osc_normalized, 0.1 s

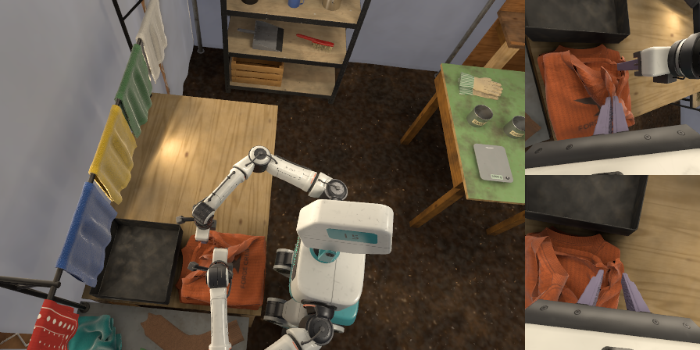R 511 -38 893, 7 1 -100, 13 -99 0, 43. L 414 63 985, 13 -42 -90, 12 -89 43, 4. Base. Camera 267 355 2304, 4 -45 -89, -98 -20 6

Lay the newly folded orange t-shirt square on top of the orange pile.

[0.033, -0.005, 0.010, 0.000, 0.000, 0.000, 0.33, 0.000, 0.000, 0.000, 0.000, 0.000, 0.000, 0.99, 0.000, 0.000, 0.000]
